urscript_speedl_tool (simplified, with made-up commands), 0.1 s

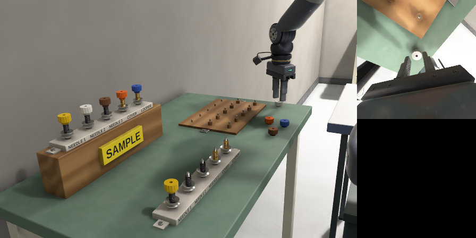R 344 371 1192, 0 100 0, -31 0 95, 33. Base. Camera 410, -2 35 94, 100 5 0

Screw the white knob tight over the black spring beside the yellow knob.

speedl(in_tool([0.004, 0.008, 0.055, 0.00, 0.00, 0.00]), a=5)
rq_move(178)
set_base([0.000, 0.000, 0.00])
